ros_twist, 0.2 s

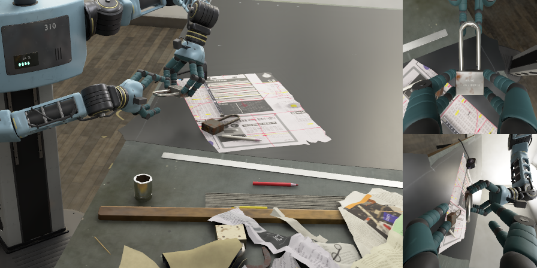R 382 212 132, -30 92 -26, -8 24 97, 72, tips 19 -44 131, 19 44 131, -19 44 131, -19 -44 131. L 349 319 109, 15 -48 -86, -95 -31 0, 43, tips 19 29 130, 19 -30 131, -19 -30 131, -19 30 131. Camera 1807 -663 889, -71 52 -47, 58 81 2

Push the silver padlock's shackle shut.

right_twist: {linear: {x: -0.024, y: 0.077, z: -0.028}, angular: {x: 0.00, y: 0.00, z: 0.00}}
right_gripper: {position: 0.072}
right_thumb: {thumb_x: 0.000, thumb_y: 0.000, thumb_z: 0.000}
right_index: {index_x: 0.000, index_y: 0.000, index_z: 0.000}
right_middle: {middle_x: 0.000, middle_y: 0.000, middle_z: 0.000}
right_ring: {ring_x: 0.000, ring_y: 0.000, ring_z: 0.000}
left_twist: {linear: {x: 0.000, y: 0.000, z: 0.000}, angular: {x: 0.00, y: 0.00, z: 0.00}}
left_gripper: {position: 0.028}
left_thumb: {thumb_x: 0.000, thumb_y: 0.000, thumb_z: 0.000}
left_index: {index_x: 0.000, index_y: 0.000, index_z: 0.000}
left_middle: {middle_x: 0.000, middle_y: 0.000, middle_z: 0.000}
left_ring: {ring_x: 0.000, ring_y: 0.000, ring_z: 0.000}
